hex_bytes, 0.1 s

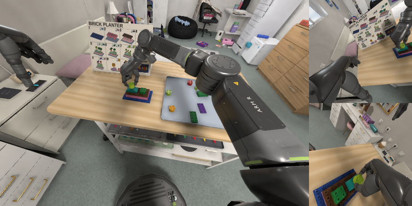R -111 367 433, 0 100 0, -94 0 -35, 14, tips 16 27 124, 16 66 125, 7 45 63, -10 43 56, -22 41 51. L -335 186 270, 1 100 0, 20 0 -98, 96, tips 15 12 123, 21 -106 124, 4 -106 125, -13 -107 122, -28 -104 102. Base. Head -11 40. Camera 448, 3 77 64, 100 -4 0

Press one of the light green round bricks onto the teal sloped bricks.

7FF801813800800800FFF800800800800800800800800800800800800800800800800800800800800800000800800800800800800800800800800800800800800800800800800800800
